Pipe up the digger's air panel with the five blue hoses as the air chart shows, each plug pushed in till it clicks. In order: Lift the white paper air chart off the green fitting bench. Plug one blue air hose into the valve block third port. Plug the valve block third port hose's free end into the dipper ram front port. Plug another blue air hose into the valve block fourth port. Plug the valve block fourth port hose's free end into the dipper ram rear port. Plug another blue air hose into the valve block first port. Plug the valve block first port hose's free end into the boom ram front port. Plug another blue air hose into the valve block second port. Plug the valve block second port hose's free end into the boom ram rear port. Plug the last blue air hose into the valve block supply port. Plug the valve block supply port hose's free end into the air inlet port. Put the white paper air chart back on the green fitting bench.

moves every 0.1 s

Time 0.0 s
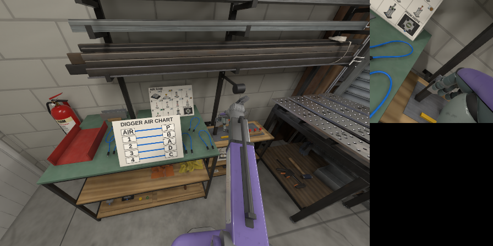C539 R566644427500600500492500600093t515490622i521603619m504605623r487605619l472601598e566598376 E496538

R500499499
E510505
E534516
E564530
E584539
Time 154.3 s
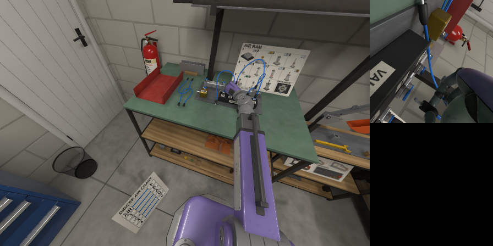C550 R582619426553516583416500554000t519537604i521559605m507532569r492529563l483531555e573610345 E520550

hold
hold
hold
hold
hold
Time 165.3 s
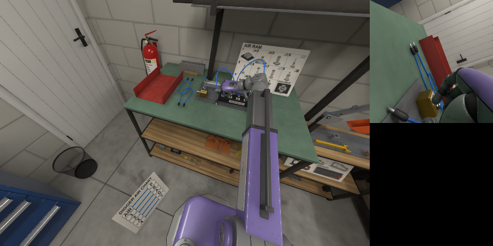C550 R559626413485586549404476512009t518528604i518567605m506537587r491532578l482532570e588592365 E520550

R498503500499501498500
R496509500497503495500
R493517500494505491500
R491523500491507488500
R491524502492507488500
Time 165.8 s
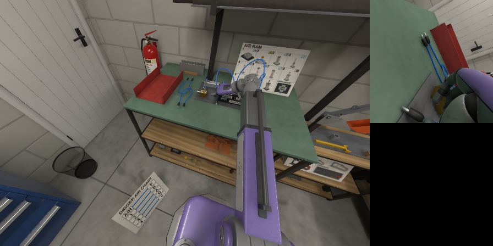C550 R557635413501592540403492522009t518528604i518567605m506537587r491532578l482532570e580594366 E520550

R494521503494505490500
R498516504496503494500
R501511505
R501506505
R501503503
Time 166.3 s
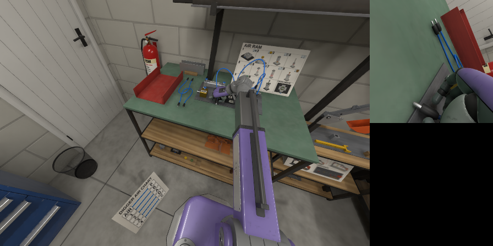C550 R556642416509593535403500526009t518528604i518567605m506537587r491532578l482532570e574597370 E520550

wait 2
R501499499
hold
Rt500502500i500498500
R501500499t499505500i500495499
hold
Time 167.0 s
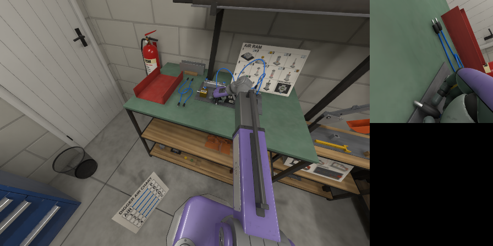C550 R556642416509593535403500526004t517531604i518564605m506537587r491532578l482532570e575598370 E520550

R501500499t500503500i501495499
Ri501495499
Rt500501500
Rt500502500i499500500
Rt501506497i501494497m500499498r500499498l501500499
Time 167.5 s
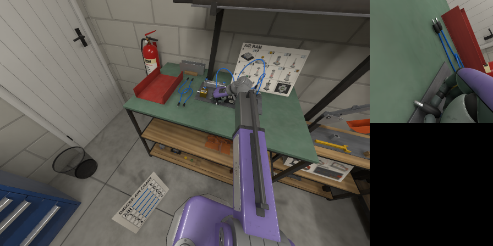C550 R556643416509593535403500526000t517534604i519560604m506537587r491532578l482532570e575598370 E520550

Rt502513492i503487491m501498496r500499496l501499496
Rt502518488i504481486m501498496l502499496
Rt502517489i504483487m500498496r500499496l502499496
Rt502519489i504482487m500498496r500499496l502500496
Rm500499496r500499496l501499496
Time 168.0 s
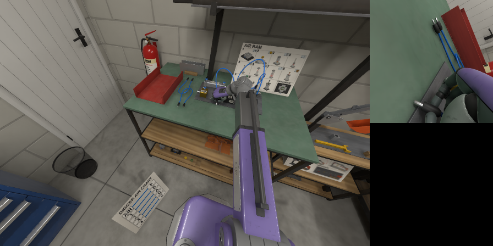C550 R556643416509593535403500526000t518536603i519558603m507533580r492530573l484531563e575598370 E520550

Rm500499496r500499496l501499496
Rm500499496r500499496l500499496
Rm500499496r500499496
Rm500499496r500499496
Rm500499496r500500496l500501499
R500498499
R500495499m500500497r500500497l500501499
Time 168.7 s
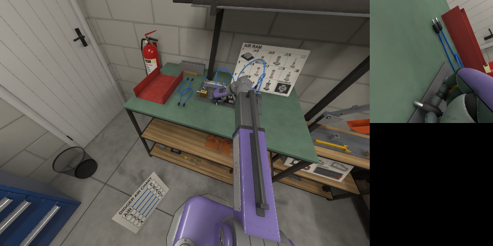C550 R556643416509593535403500526000t517536603i519558603m507532572r492529566l483531557e575598370 E520550

R500491499500501499500
R500486500499503497500m500501498r500500497
R499480500497507493500
R498476501496513487500
R496473501496519483500
